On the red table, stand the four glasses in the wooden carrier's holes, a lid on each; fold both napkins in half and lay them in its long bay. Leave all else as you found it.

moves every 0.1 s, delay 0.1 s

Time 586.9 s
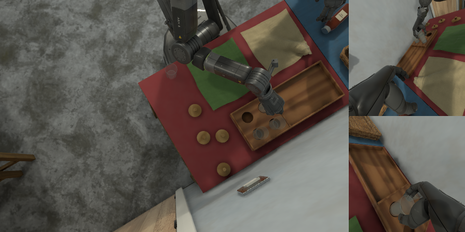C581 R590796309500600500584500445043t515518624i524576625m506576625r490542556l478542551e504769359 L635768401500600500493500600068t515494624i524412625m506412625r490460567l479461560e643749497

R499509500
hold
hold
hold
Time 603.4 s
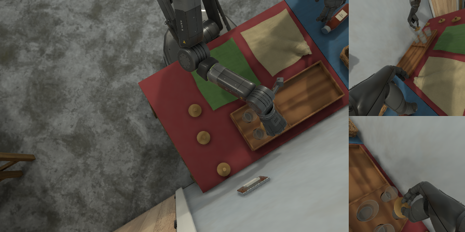C581 R592781289499600500579501438007t515535624i524556625m506559625r490542557l478541552e517759348 L635768401500600500493500600068t515494624i524412625m506412625r490460567l479461560e643749497

R521508505t501509498m500495499r500501499l500501499
R508508503t501510497i499495498
R503503501m500495498
Rt500508498i499496499m500496498
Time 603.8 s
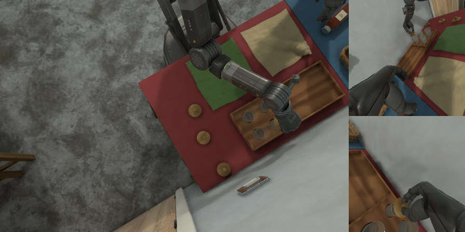C581 R600783291500600500578500438007t515535624i524556625m506559626r490543556l478542551e521758349 L635768401500600500493500600068t515494624i524412625m506412625r490460567l479461560e643749497

hold
hold
hold
hold
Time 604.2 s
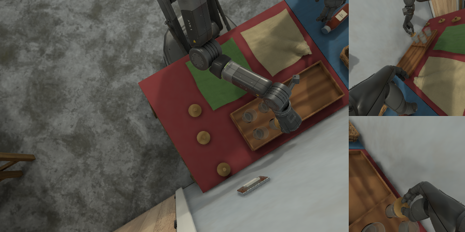C581 R601784291500600500579500438007t515535625i524556626m506559625r490543556l478542551e521758349 L635768401500600500493500600068t515494624i524412625m506412625r490460567l479461560e643749497

R498499501
hold
R498499500
hold
hold
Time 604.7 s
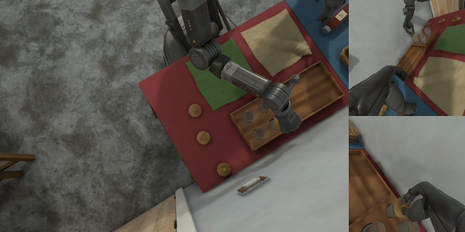C581 R600784291500600500578500438007t515535625i524556626m506559625r490543556l478542551e521758349 L635768401500600500493500600068t515494624i524412625m506412625r490460567l479461560e643749497

R499507501
R499514501
R500515501
R500510501
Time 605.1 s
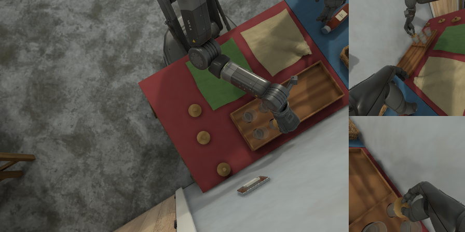C581 R600788291500600500578500438007t515535625i524556626m506559625r490543556l478542551e521759350 L635768401500600500493500600068t515494624i524412625m506412625r490460567l479461560e643749497

R499505501
hold
Rt501509497i499496498m500495498
Rt501510497i499495498
Rt501508497i499496498m500496498
Rt500503500i500499500m500499500
R499499500t500499500i500501500m500501500
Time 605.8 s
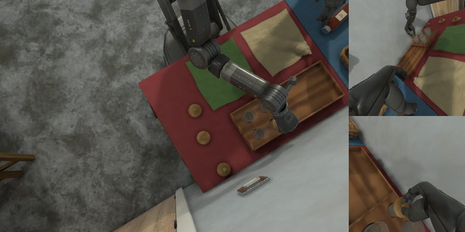C581 R600790291500600500578500438008t515535624i524556625m507559625r490543556l478542551e520760351 L635768401500600500493500600068t515494624i524412625m506412625r490460567l479461560e643749497

Rt500499500i500501500m500501500
R499498500t500498500i500502500m500502500
Rt500498500i500503500m500503500
Rt500495500i500508500m500506500r500499501l500499501
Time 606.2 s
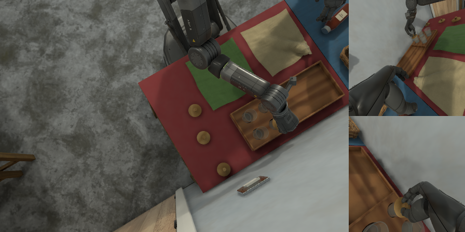C581 R600789291500600500579500438012t515532625i524558625m507562625r490543556l478542551e521760351 L635768401500600500493500600068t515494624i524412625m506412625r490460567l479461560e643749497

Rt500495500i500508500r500499504
Rl500499503
R499499501r500499507l501498506
R499496501l501499504
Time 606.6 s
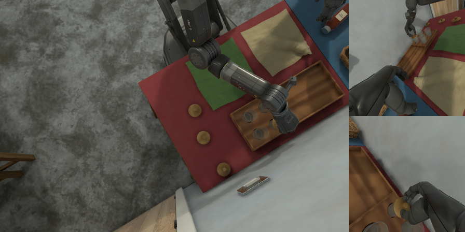C581 R600789291500600500578500438023t514528625i524566625m507566625r490541560l478541554e521760350 L635768401500600500493500600068t515494624i524412625m506412625r490460567l479461560e643749497

R497483499r500499505l500500503
R493470495499501499500r500500502l500500502
R480476484498504498500r500500501e492499495
R465492473497506497500
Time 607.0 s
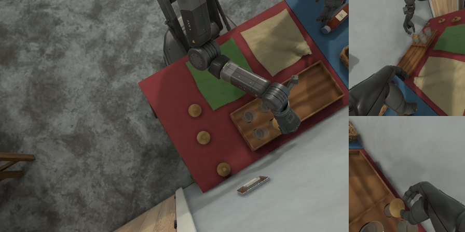C581 R599782289501600499578499437024t515528625i524566625m507566625r490540566l478540558e520758349 L635768401500600500493500600068t515494624i524412625m506412625r490460567l479461560e643749497

R457505467496507496500
R456509465495508496500
R456512466495508496500
R458513467495507496500l501499501
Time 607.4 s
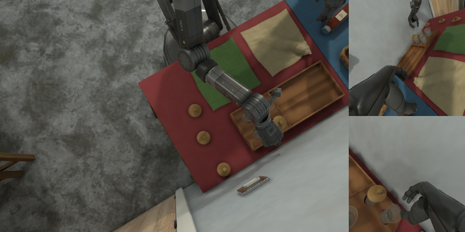C581 R582784275506600493570491429024t514528625i524566625m507566625r490540566l478540559e511760348 L635768401500600500493500600068t515494624i524412625m506412625r490460567l479461560e643750497

R458514466495507496500
R458515466495508496500
R458516467495508496500
R458517467495507496500
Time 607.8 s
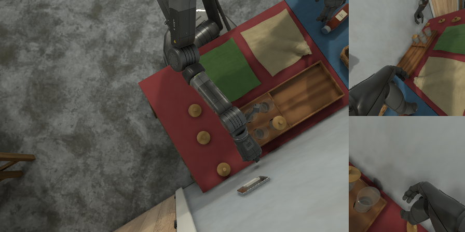C581 R563791258511598484560481422024t514528625i524566625m507566625r490540566l479539560e499761347 L635768401500600500493500600068t515494624i524412625m506412625r490460567l479461560e643750497

R459516467495507496500
R461517469495507497500
R472517478497506498500
R484516488498504498500
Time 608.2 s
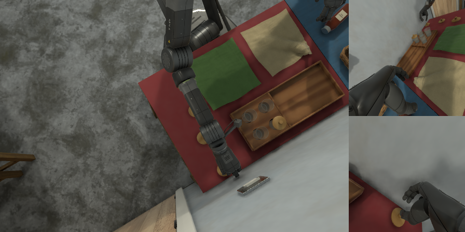C581 R547799245514596478552474418024t514528625i524566625m507566625r490540566l479539560e495759345 L635768401500600500493500600068t515494624i524412625m506412625r490460567l479461560e643750497

R494511495
R498505499
R500500500
R500499501
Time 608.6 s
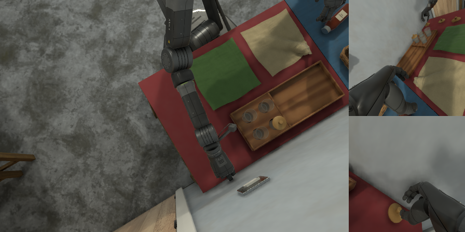C581 R546802243515596477550472418024t514528625i524566625m507566625r490540566l479539560e495759345 L635768401500600500493500600068t515494624i524412625m506412625r490460567l479461560e643750497

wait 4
R501498501
hold
hold
R500499501
hold
R500500501
R500506501
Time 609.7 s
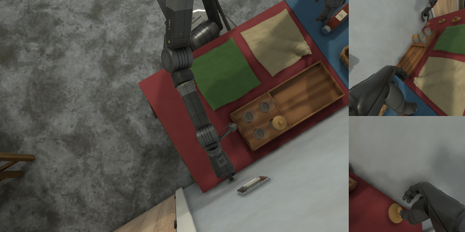C581 R546802243515596477550472418024t514528625i524566625m507566625r490540566l479539560e495759345 L635768401500600500493500600068t515494624i524412625m506412625r490460567l479461560e643750497

R500512501
R500515501
R500514501t501504500i499497500m500497500
R500509501t501506500i499495500m500495500
